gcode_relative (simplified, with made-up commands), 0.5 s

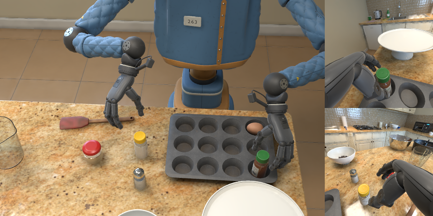R 554 -234 1061, 39 32 -86, 65 -76 0, 66, tips 17 6 124, 27 88 125, 6 89 125, -16 90 121. L 635 191 1005, 30 -36 -88, -78 -62 -2, 67, tips 17 -5 124, 27 -88 125, 6 -89 125, -16 -86 121. Camera 1362 -27 2033, -66 -8 -75, -9 100 -3

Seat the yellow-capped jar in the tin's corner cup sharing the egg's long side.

T1 G91 G1 X1.3 Y1.2 Z-1.8 A-0.1 B0.0 C-0.1 S69.2
T2 G91 G1 X-44.0 Y27.6 Z86.5 A0.0 B0.0 C0.0 S69.2
